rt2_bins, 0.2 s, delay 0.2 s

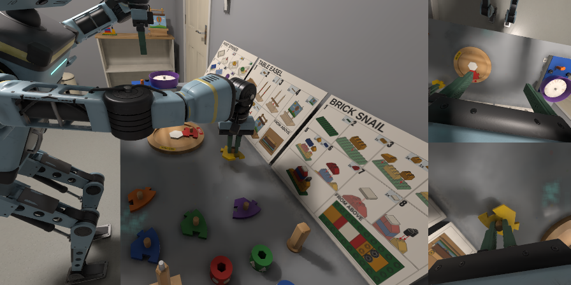R 689 -255 58, 1 -1 -100, -97 23 -1, 13. L 431 86 314, 0 0 -100, 0 100 0, 110. Base. Camera 435 -776 488, 27 77 -58, 96 -29 7

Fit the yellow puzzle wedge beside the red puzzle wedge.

0 112 140 134 128 127 71 255 128 128 128 128 128 128 0 128 128 128
